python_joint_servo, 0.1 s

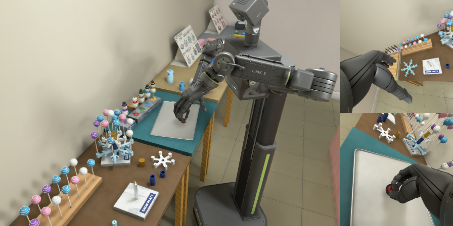R joints -8 70 -53 116 -8 -25 61, 286 -264 35, 0 0 -100, 88 47 0, 14, tips 13 27 104, 20 52 104, 5 53 104, -8 34 52, -17 33 46. L joints 18 114 2 117 103 -64 29, 427 376 532, 0 0 -100, -100 0 0, 81, tips 13 10 103, 18 -89 104, 3 -90 105, -11 -90 102, -24 -88 86. Torso joints 892. Base. Camera 647 1152 1058, -16 -82 -56, -98 18 0
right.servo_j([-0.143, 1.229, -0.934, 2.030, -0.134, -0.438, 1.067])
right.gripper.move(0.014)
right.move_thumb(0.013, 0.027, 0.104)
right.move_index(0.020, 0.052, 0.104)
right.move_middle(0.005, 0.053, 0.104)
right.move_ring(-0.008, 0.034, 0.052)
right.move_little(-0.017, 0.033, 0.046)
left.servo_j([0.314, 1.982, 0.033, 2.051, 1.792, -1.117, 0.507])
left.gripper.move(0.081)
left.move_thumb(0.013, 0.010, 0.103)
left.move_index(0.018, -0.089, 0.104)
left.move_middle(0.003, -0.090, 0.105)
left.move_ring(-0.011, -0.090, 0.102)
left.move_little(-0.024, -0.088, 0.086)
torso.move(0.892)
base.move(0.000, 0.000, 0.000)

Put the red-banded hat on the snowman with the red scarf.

right.servo_j([-0.014, 1.372, -0.932, 2.142, 0.110, -0.478, 1.003])
right.gripper.move(0.000)
right.move_thumb(0.014, 0.035, 0.101)
right.move_index(0.019, 0.048, 0.103)
right.move_middle(0.005, 0.049, 0.103)
right.move_ring(-0.008, 0.034, 0.050)
right.move_little(-0.017, 0.033, 0.045)
left.servo_j([0.312, 1.982, 0.034, 2.050, 1.793, -1.117, 0.506])
